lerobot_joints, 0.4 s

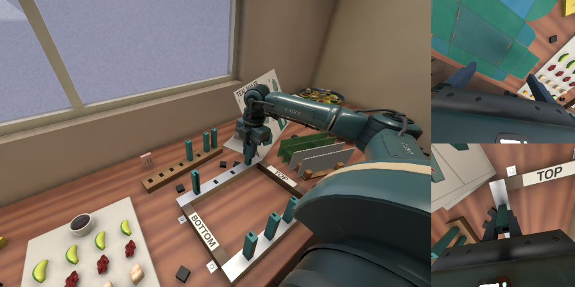R joints 57 75 -56 97 -98 93 109, 426 -444 84, 0 0 -100, -100 1 0, 20. L joints 108 88 -89 115 -81 107 -134, 339 419 216, 0 0 -100, 30 -95 0, 110. Torso joints 395. Base. Camera 97 -50 489, 65 -48 -59, -60 -80 0
{"right_j1.pos": 57.0, "right_j2.pos": 74.9, "right_j3.pos": -55.7, "right_j4.pos": 96.5, "right_j5.pos": -97.7, "right_j6.pos": 93.1, "right_j7.pos": 109.4, "right_grip.pos": 18, "left_j1.pos": 108.5, "left_j2.pos": 87.7, "left_j3.pos": -88.9, "left_j4.pos": 115.0, "left_j5.pos": -80.8, "left_j6.pos": 107.4, "left_j7.pos": -133.7, "left_grip.pos": 100, "t1.pos": 395.4, "forward.pos": 0.0, "left.pos": 0.0, "turn_left.pos": 0.0}

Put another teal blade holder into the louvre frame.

{"right_j1.pos": 57.0, "right_j2.pos": 75.2, "right_j3.pos": -55.6, "right_j4.pos": 97.3, "right_j5.pos": -97.7, "right_j6.pos": 93.1, "right_j7.pos": 109.9, "right_grip.pos": 32, "left_j1.pos": 108.6, "left_j2.pos": 87.8, "left_j3.pos": -88.7, "left_j4.pos": 115.0, "left_j5.pos": -80.7, "left_j6.pos": 107.5, "left_j7.pos": -133.8, "left_grip.pos": 100, "t1.pos": 394.7, "forward.pos": 0.1, "left.pos": -0.1, "turn_left.pos": 0.0}
